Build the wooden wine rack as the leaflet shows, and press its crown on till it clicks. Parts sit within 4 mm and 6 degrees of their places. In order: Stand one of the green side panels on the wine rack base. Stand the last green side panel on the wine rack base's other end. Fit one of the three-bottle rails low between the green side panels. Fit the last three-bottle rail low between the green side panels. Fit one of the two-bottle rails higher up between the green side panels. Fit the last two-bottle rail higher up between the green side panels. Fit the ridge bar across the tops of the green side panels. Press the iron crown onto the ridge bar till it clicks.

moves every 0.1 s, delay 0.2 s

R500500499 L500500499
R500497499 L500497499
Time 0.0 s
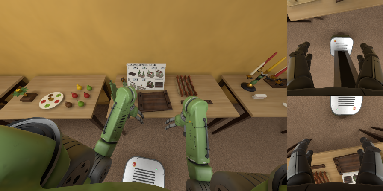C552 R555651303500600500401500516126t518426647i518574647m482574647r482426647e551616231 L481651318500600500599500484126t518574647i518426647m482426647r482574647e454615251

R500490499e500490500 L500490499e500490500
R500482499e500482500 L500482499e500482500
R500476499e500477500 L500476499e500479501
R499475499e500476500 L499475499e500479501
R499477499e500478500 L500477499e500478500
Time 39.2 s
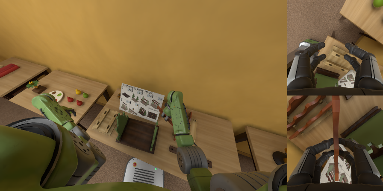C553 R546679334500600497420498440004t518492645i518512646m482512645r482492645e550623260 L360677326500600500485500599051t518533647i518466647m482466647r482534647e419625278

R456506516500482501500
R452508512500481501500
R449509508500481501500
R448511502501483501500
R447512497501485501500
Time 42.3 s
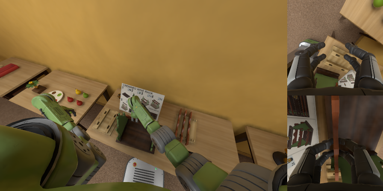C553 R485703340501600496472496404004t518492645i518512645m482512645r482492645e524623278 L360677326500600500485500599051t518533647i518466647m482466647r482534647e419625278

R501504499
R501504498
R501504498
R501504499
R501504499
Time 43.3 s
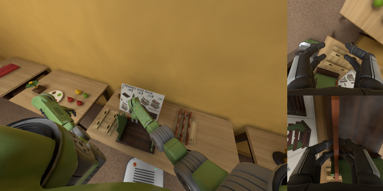C553 R485708340501600496472496404004t518492645i518512645m482512645r482492645e524624280 L360677326500600500485500599051t518533647i518466647m482466647r482534647e419625278

R501502498500500500500t500524487i500463476m500464478r500534478
Rt500499500i500499500m500499500r500501500
Ri500501500m500501500r500499500
R502502498t500499500i500501500m500501500
Rt500499499i500501499m500501499r500499499
R501499498t500498500i500501500m500501500
R501491498t500490500i500509500m500508500r500489500
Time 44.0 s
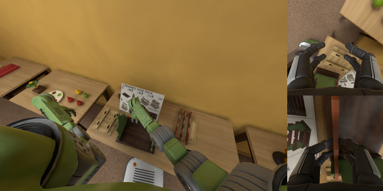C553 R485708340501600496472496404009t518489646i518515646m482515646r482489646e524624280 L360677326500600500485500599051t518533647i518466647m482466647r482534647e419625278

R502481499t500487501i500510501m500510501r500486501
R505476500t500491501i500507501m500507501r500489501
R510475501i500502501m500502501r500495501
R523476505
R536477508500499500500
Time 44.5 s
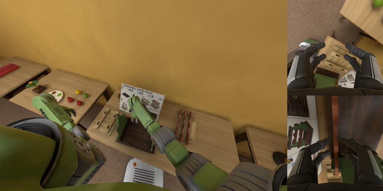C553 R486702340501600496472497404030t518477646i518523646m482523646r482478646e525623278 L360677326500600500485500599051t518533647i518466647m482466647r482534647e420625278

R546479508500495500500r500501500
R551482508500489500500
R551486506500485500500
R548490503500482500500
R544494500501481499500
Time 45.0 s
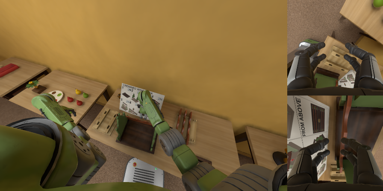C553 R505690344500600497480497402030t518477647i518523647m482523647r482477646e535623275 L360677326500600500485500599051t518533647i518466647m482466647r482534647e419625278

R541496497501481499500t500503500i500497500m500498500r500502500
R538499494500481500500t500507498i500490497m500490497r500509498
R536501492500481500500t500502500i500498500m500498500r500501500
R535503490500481500500r500500501
R533505489501481500500
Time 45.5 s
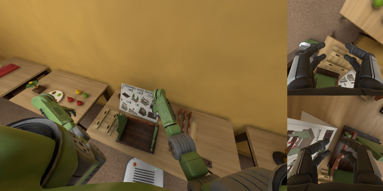C553 R528687345501600498514498401024t518480646i518520646m482520646r482479646e544623270 L360677326500600500485500599051t518533647i518466647m482466647r482534647e419625278

R532507488501481500500
R531509487500481500500
R530510487500481500500
R530511486500481500500
R532512486500481500500
